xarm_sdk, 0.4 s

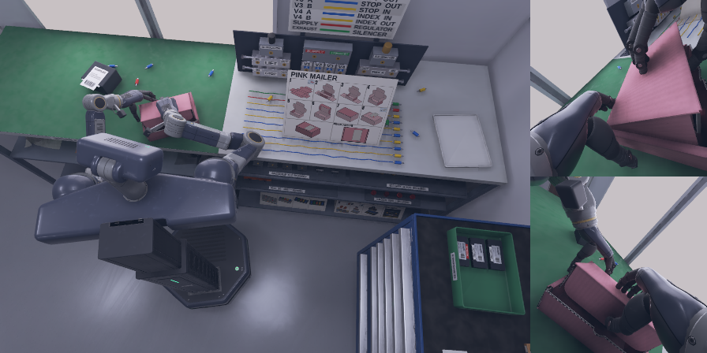R 494 3 960, 32 12 -94, 88 32 34, 57, tips 15 11 124, 21 83 126, 4 83 125, -12 78 122, -28 80 109. L 570 107 903, 2 -23 -97, -70 69 -18, 96, tips 15 12 123, 21 -105 125, 4 -106 125, -12 -107 122, -28 -105 102. Base. Camera -324 -330 2140, 38 -3 -92, -12 -99 -1
right.set_servo_cartesian([493.8, 3.2, 960.3, 160.0, -0.3, 109.8])
right.set_gripper_position(506)
right.move_thumb(15.1, 10.9, 124.2)
right.move_index(20.9, 83.2, 125.6)
right.move_middle(4.3, 82.8, 125.0)
right.move_ring(-12.2, 78.0, 121.7)
right.move_little(-27.9, 79.9, 109.2)
left.set_servo_cartesian([569.6, 107.0, 902.5, -169.6, -8.3, -136.0])
left.set_gripper_position(850)
left.move_thumb(14.5, 12.2, 122.6)
left.move_index(21.4, -104.7, 124.5)
left.move_middle(3.7, -105.8, 125.1)
left.move_ring(-12.3, -107.0, 121.8)
left.move_little(-27.9, -104.7, 102.0)
base.move(0.0, 0.0, 0.0)

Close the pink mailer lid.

right.set_servo_cartesian([486.5, 0.4, 960.8, 167.8, -0.2, 110.3])
right.set_gripper_position(536)
right.move_thumb(15.2, 8.7, 124.3)
right.move_index(21.0, 86.1, 125.6)
right.move_middle(4.3, 85.3, 125.1)
right.move_ring(-12.2, 80.5, 121.7)
right.move_little(-27.9, 82.4, 109.2)
left.set_servo_cartesian([568.2, 114.2, 915.2, -169.4, -7.4, -134.8])
left.move_thumb(14.6, 12.4, 122.6)
left.move_index(22.7, -106.7, 123.5)
left.move_middle(3.7, -106.0, 125.0)
left.move_ring(-12.2, -106.3, 121.1)
left.move_little(-27.7, -104.7, 102.3)
base.move(0.1, 0.1, 0.0)
